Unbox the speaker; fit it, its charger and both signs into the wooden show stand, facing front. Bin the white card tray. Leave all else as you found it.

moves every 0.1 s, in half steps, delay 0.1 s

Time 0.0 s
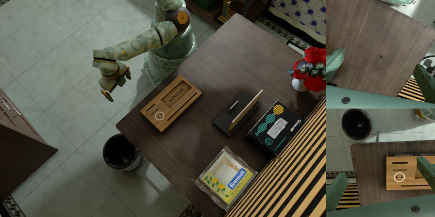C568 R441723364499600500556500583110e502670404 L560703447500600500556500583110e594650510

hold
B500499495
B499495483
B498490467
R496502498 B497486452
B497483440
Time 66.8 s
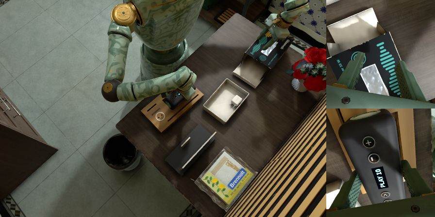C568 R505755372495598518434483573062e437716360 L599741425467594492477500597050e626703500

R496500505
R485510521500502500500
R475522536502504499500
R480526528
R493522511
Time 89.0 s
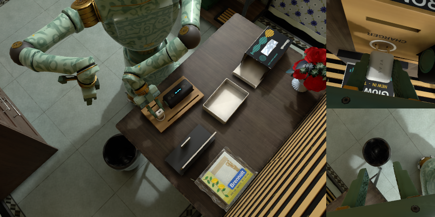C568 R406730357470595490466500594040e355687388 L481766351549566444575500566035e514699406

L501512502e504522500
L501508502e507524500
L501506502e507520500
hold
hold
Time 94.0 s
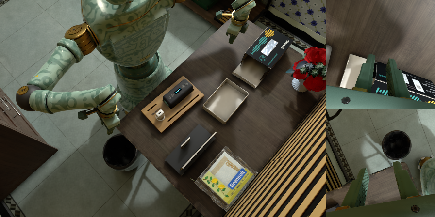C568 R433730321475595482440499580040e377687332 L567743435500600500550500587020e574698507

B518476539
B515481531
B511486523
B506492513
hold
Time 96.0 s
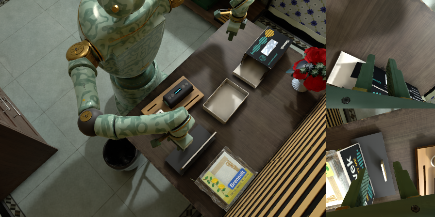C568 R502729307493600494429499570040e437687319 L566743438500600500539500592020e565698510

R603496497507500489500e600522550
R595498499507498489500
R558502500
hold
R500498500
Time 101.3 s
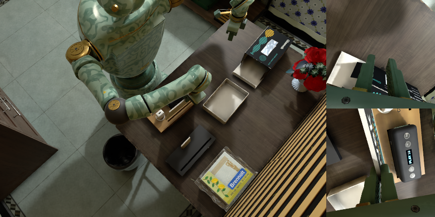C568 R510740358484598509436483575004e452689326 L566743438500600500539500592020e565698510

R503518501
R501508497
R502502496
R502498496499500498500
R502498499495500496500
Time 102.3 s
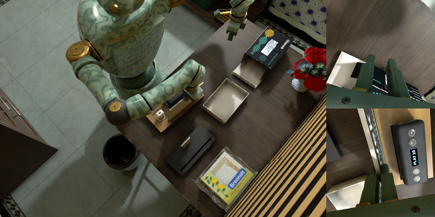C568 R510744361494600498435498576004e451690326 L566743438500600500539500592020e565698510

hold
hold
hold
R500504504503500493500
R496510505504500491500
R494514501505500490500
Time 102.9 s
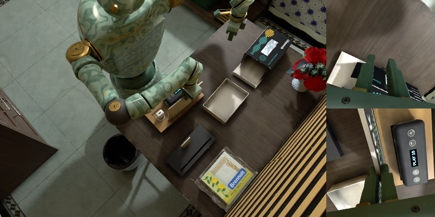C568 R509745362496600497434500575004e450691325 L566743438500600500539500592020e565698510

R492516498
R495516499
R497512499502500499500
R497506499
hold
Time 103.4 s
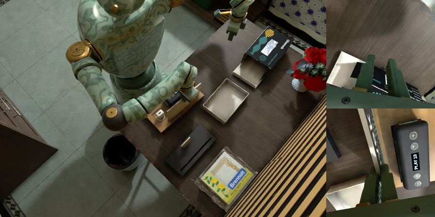C568 R508748361501600500434501575004e447695322 L566743438500600500539500592020e565698510

hold
hold
R500502500498500501531
R500492500500500500500
R501456497
R500424488
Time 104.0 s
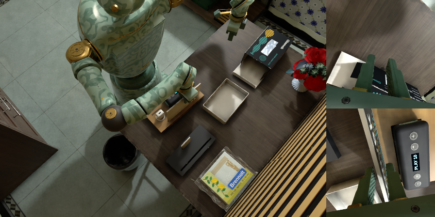C568 R508747361501600500434500575035e446692322 L567743438500600500539500592020e565698510

R499434456498498501500
R499466424498496501500
R500492402501494502500
R499504398501494502500
R499508398500494500500
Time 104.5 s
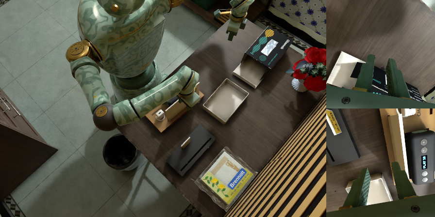C568 R508736344500600501432500573035e440689319 L566743438500600500539500592020e565698510

R500510400
R501520401498496501500
R500536411498494501500
R499562440e497558495
R499580471
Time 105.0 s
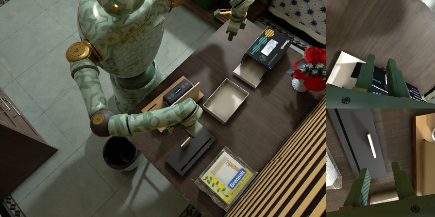C568 R508742318500600501429499570035e437699317 L567743438500600500539500592020e565698510

R499558491
hold
hold
hold
R499532503
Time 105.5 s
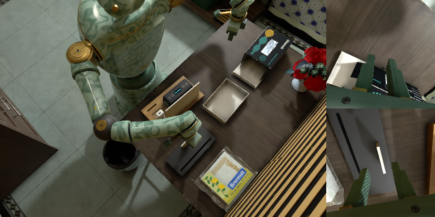C568 R508752316500600500428500570035e437704317 L566743438500600500539500592020e565698510

R498562504499498498500
R497564502
R498548501
R500526500
hold
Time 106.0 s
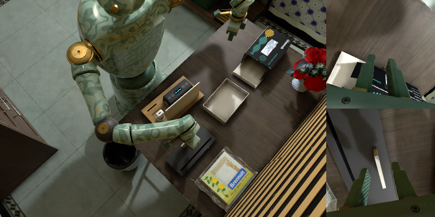C568 R508765317500600500428500569035e436713318 L566743438500600500539500592020e565698510

hold
R498498501500500500465
hold
hold
hold
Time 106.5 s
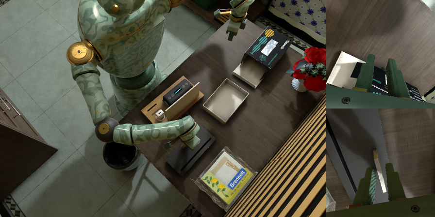C568 R508765316500600500428500569004e436713318 L566743438500600500539500592020e565698510

hold
hold
R500478500
R500456500
R498428501
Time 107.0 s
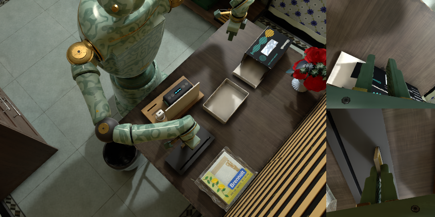C568 R508761316500600500428500569004e436710317 L566743438500600500539500592020e565698510

R496410505
R485406518503502501500
R471412534
R457420549504502500500
R449428559507502500500
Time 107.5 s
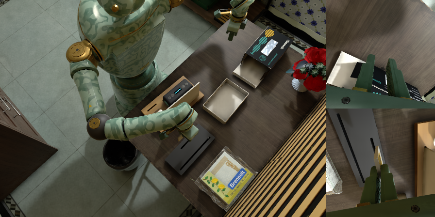C568 R503738323501600501429500570004e431695315 L567743438500600500539500592020e565698510

R445432563510502501500
R444438566510502501500
R440454571509504499500
R436474576507504500500
R434500577507502500500
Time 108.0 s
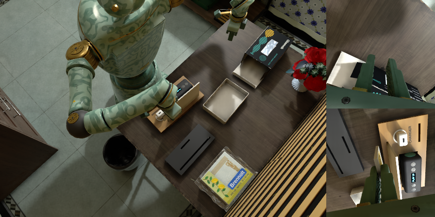C568 R487724341502600507431496572004e419684314 L566743438500600500539500592020e565698510

R436526576510502501500
R444552566510502501500
R452572557509502499500
R458584551509502499500
R463586543509502499500e481568492
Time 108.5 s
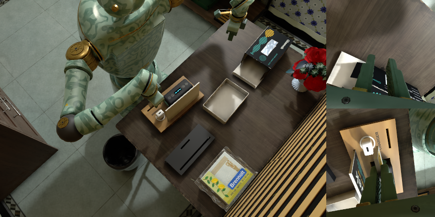C568 R473739357503599514432491573004e411692312 L566743438500600500539500592020e565698510

R476592531509502499500e483576494
R487592517506502499500e486574499
R494558506503502498500
R497520502
hold
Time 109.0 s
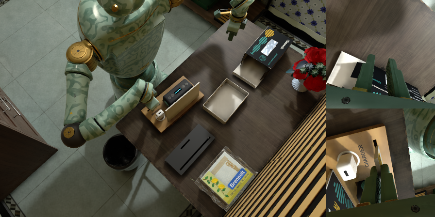C568 R470756362504598519433488574004e407706312 L566743438500600500539500592020e565698510

hold
R499508498
R499516498501500502500
R499520498
R500516500
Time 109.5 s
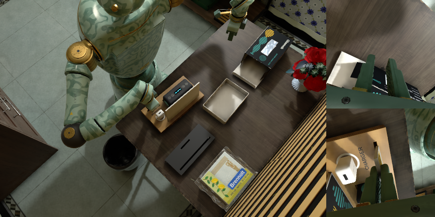C568 R470759361503598520433487573004e407708312 L566743438500600500539500592020e565698510

R502510499
R504508495
R505508492499500498500
R505508492495500496500
R498504497490502492500
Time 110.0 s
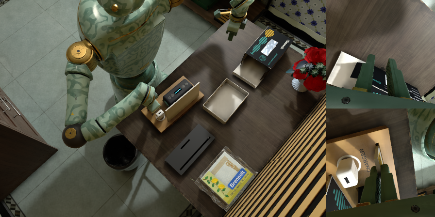C568 R470761361503598520434487574004e407709312 L566743438500600500539500592020e565698510

R492504498487502489500
R492504498486502492500
R492502498486502497500
hold
hold
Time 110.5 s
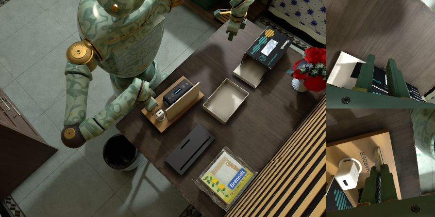C568 R469762361509599510434498575004e406709312 L567743438500600500539500592020e565698510

hold
R500504500491500505500
R499510503486500511500
R502514503485500514500
R503516505488500512500
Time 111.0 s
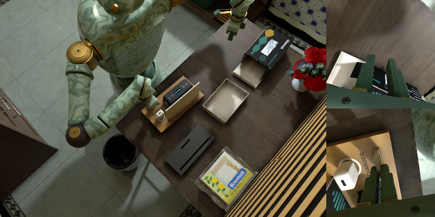C568 R469763362503600503434500575004e414707312 L567743438500600500539500592020e565698510

R502516503
R502512503
R501508502
hold
hold
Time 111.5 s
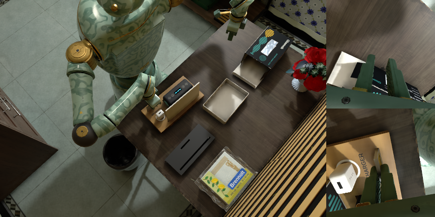C568 R470765362500600500434500575004e417707312 L566743438500600500539500592020e565698510

R500504500500500500531
R500494500
R499456498498502501500
R500412496499506498500
R502398485499518498500
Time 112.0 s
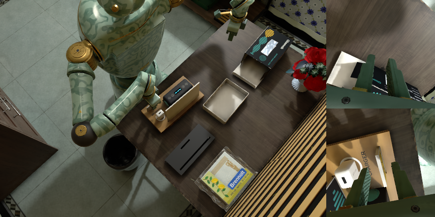C568 R470756361501600499436501577035e417699312 L567743438500600500539500592020e565698510

R505408474500530500500
R512422469501536502500
R523438472501536502500
R539456476500538500500
R552472483500538500500e536480509
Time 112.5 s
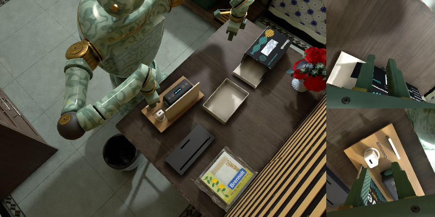C568 R475737354500600500463500593035e415683314 L566743438500600500539500592020e565698510

R567484488500538500500
R579492492499538498500
R583498495499538498500
R583500495499536498500
R583500495499536498500
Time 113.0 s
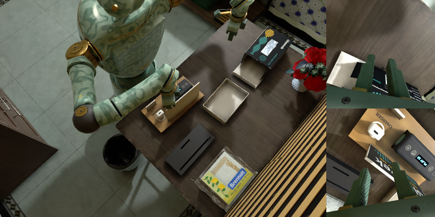C568 R496735352499600500497500600035e432680319 L566743438500600500539500592020e565698510

R586500495499538498500
R586500495499538498500
R584500496499538498500
R584500496501536497500
R586500495501536497500
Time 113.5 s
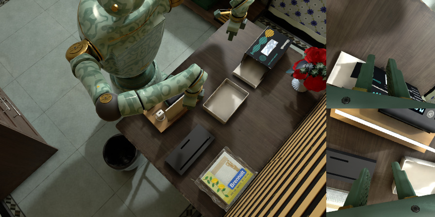C568 R518735350499600500532500595035e450678328 L566743438500600500539500592020e565698510

R585500494499538498500
R583502495499538498500
R586508495498538497500
R581520496498534497500
R556554497499524498500
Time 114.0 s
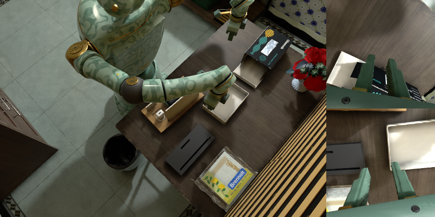C568 R541737349499600500562500579035e469683345 L567743438500600500539500592020e565698510

R529588499499514498500
R511606498
R503602498
R500566500
hold
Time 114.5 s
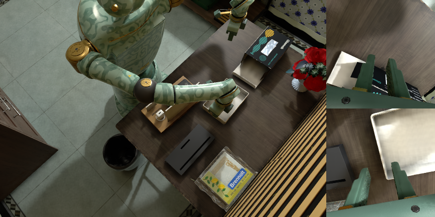C568 R545760348499600500567500574035e473697348 L567743438500600500539500592020e565698510

R498500501
hold
R500504500
R500532500
R500560500
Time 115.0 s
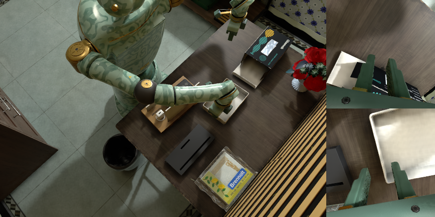C568 R545763348500600500567500575035e473698348 L566743438500600500539500592020e565698510

R498566501
R498552501
R498526501
R500508500
hold
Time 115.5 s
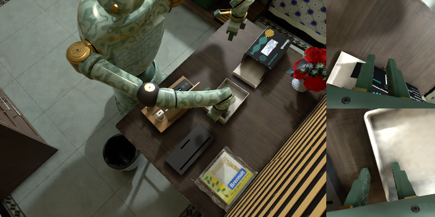C568 R545774348500600500567500575035e474705349 L566743438500600500539500592020e565698510

R499498503500500500497
hold
R500498500500500500497
hold
R498500501500500500497
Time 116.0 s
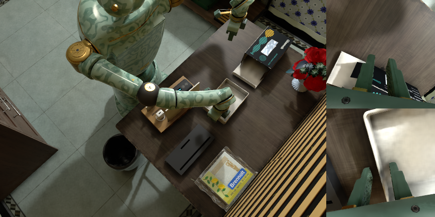C568 R545774348500600500567501575029e474705349 L566743438500600500539500592020e565698510

hold
R500498500500500500497
R500498500
R498498501500500500497
hold
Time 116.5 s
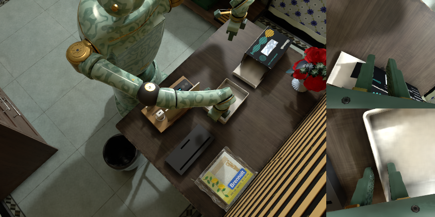C568 R545774348499600500567501575020e474705349 L567743438500600500539500592020e565698510

R500498500500500500497
hold
R498500501500500500497
hold
R500498500499500498497
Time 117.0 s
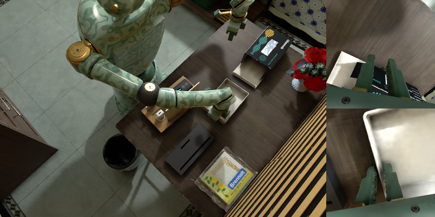C568 R545774348499600500567501575014e474705349 L566743438500600500539500592020e565698510

R500498500
R498498501500500500497
hold
R498500501502500499497
hold
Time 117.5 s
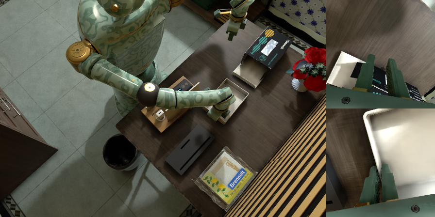C568 R545774348500600500567500575002e474705348 L567743438500600500539500592020e565698510

R500500500500500500500
hold
hold
R498500501500500500506
hold
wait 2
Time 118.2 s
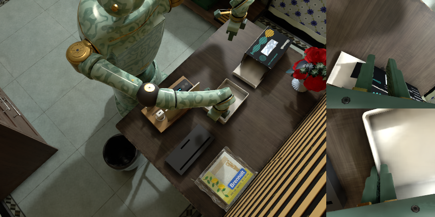C568 R545774348500600500567500575002e474705349 L566743438500600500539500592020e565698510

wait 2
R504478495
R509456492
R509444492e508468509
R506442494
R504424495
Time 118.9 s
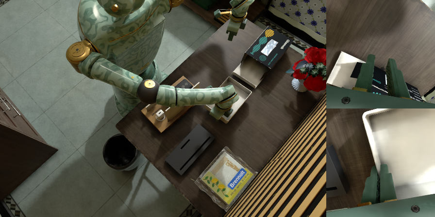C568 R547764347500600500567500575002e475700350 L567743438500600500539500592020e565698510

R502404499
R499394503
R498396501
R498396501e509464523
R498402501e511470531
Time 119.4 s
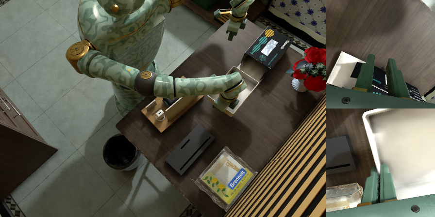C568 R547737346500600500567500575002e475688353 L567743438500600500539500592020e565698510

R498438501
hold
hold
hold
hold
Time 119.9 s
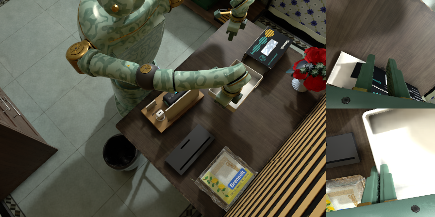C568 R547729347500600500567500575002e476685356 L566743438500600500539500592020e565698510

hold
R465498469500496500500
R431498439500494500500
R412498422502494499500
R413498424503494501500 L496498493500498500500
R415498428501494502500 L493500457498488508500
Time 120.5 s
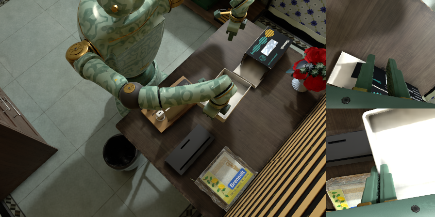C568 R531729332501600500563500578002e459684334 L566743437500600500538500592020e565698509

R415498428501492502500 L486500415498476515500
R414500423501492502500 L479500391497472518500
R414500423501494502500 L480500389495470519500
R415498428500494500500 L479500391495470519500
R413498429500492500500 L479500391495470519500
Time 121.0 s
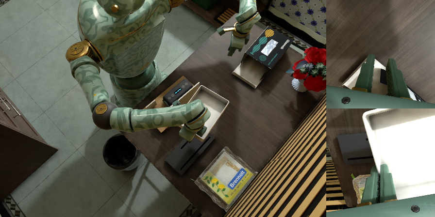C568 R509729313501600500558500581002e438685319 L562743411484599495514507599020e574695486

R411498430500492500500 L478500390494470517500
R409498438501494502500 L478500390494470517500
R404498448501494502500 L472502391495470519500
R398498458498492501500 L466502392493470520500
R393500473500492500500 L460504394492468519500
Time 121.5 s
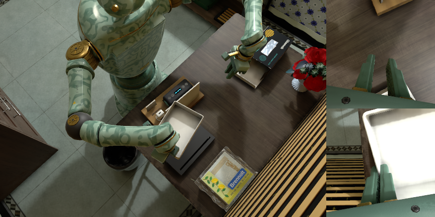C568 R484729297501600500552500585002e415688313 L556744382470594486485510598020e575695462

R391498489501492502500 L456506396494468517500
R390498508501492502500 L449508400495470519500
R392500523501492502500 L446510402495470519500
R394500533501494502500 L444510403494470517500
R395498539501494502500 L442510404494468517500
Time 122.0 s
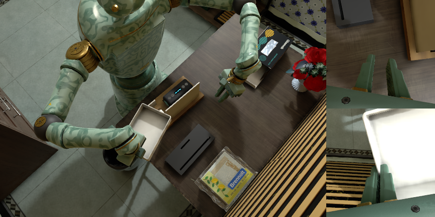C568 R458729298501600499546500589002e392690314 L544747357461588474459508591020e572698446

R396498541501494502500 L442508404492468519500
R403498540503494501500 L442510404493470520500
R438500525503496501500 L444512403495470519500
L447520408494470517500
R499500503 L461548430494478513500e465530453
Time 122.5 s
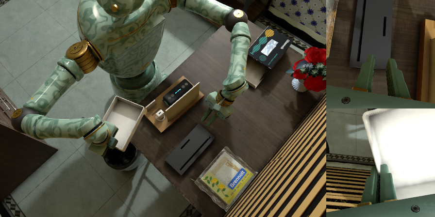C568 R436729306501600500542500591002e368693322 L528751329456579458433502574020e561704424

L476570456496486509500
L488550479498492504500
hold
L500500500
hold
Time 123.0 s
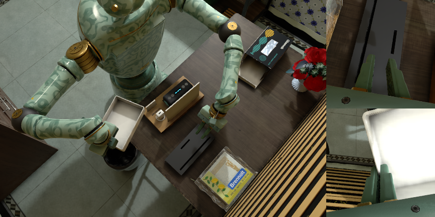C568 R436729306500600500542500591002e368693322 L524760323455577454428500570020e557710420

L500502500
L498522501
L499542503
L501542502
L500530500
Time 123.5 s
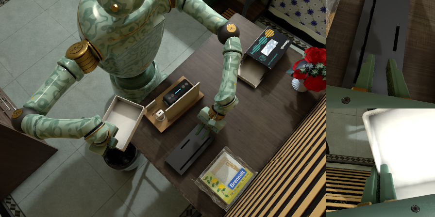C568 R436729306500600500542500591002e368693322 L524767323455577454428500570020e556714420

L498522501
L502520503
L510514508503498498500
L522506517508500493500
L543508533508500490500
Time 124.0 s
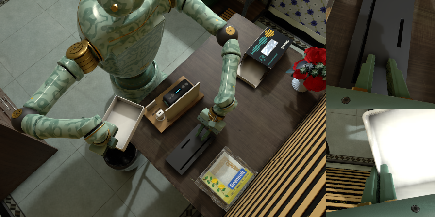C568 R436729306500600500542500591002e368693322 L526771325457578455428500570020e556715420

L563508546510500489500
L574508554511500491500
L578508556511500491500
L576506557510500489500
L576506557510502489500
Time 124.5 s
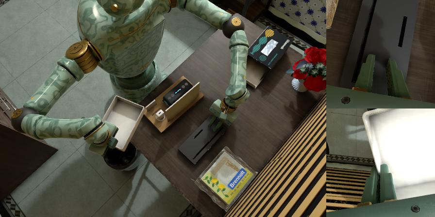C568 R436729306500600500542500591002e368693322 L544771338463585461428500569020e564712430

L576506557511502491500
L575506555511500491500e521484534
L575506555508500490500e520484533
L576506557510500489500
L576506557511500491500
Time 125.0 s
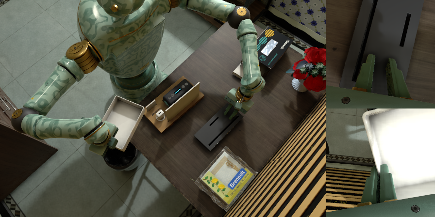C568 R436729306500600500542500591002e368693322 L563771352470590468429500570020e569709439

L576506557511500491500
L576506557508502490500
L571504553508502490500
L547504535506500494500
L518496515
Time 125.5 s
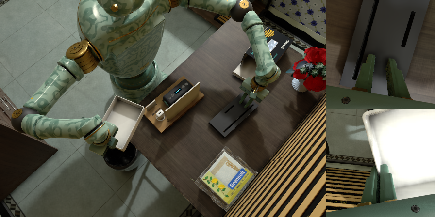C568 R436729306500600500542500591002e368693322 L580772364475594475429500571020e572708446

L503458505
L500416504501502497500
L500406528501510495500
L500420554504518491500
L501444576503526486500
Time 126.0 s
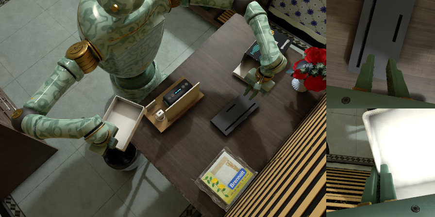C568 R436729306500600500542500591002e368693322 L581754370478595478434502575020e574698452

L501462591504532484500
L502472597506534483500
L502472597506534483500
L502472597506534483500
L502472597506534483500
